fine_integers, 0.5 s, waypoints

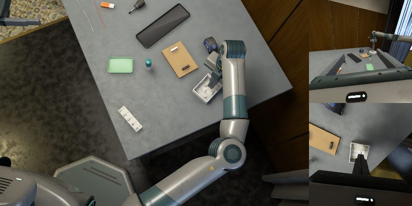R 709 -372 77, -14 5 -99, -32 -95 0, 1. L 664 322 280, 39 -92 -7, -90 -40 20, 128. Base. Camera 232 -317 1274, 25 11 -96, 39 -92 0
70892,-37160,7720,-30683,5008,2325,53,66401,32248,27998,16136,-8459,13144,12800,0,0,0

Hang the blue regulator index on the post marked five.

55959,-25672,9134,-30770,1896,-5751,42,66349,32168,28077,16143,-8474,13157,12800,-1,1,0
